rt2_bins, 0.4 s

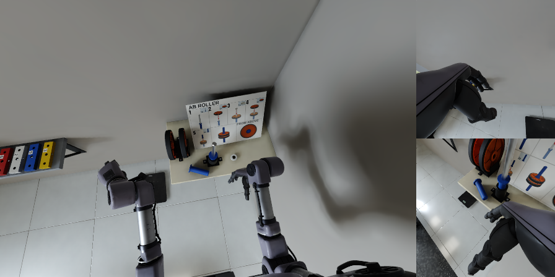R 258 -161 162, -63 23 -74, 76 37 -53, 96, tips 15 -12 123, 26 105 124, 5 106 125, -16 106 122, -40 102 103. L 403 343 248, 12 23 -97, -81 -54 -23, 48, tips 15 -16 124, 23 -78 125, 5 -78 125, -11 -40 66, -27 -38 59. Base. Camera 216 -9 959, 37 -6 -93, -17 -99 0

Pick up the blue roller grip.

0 128 128 128 128 128 128 0 128 128 128 128 128 128 128 128 128 128 128 128 128 128 128 128 128 128 128 128 128 127 128 128 128 128 128 128 128 128 128 128 128 128 128 128 128 111 128 112
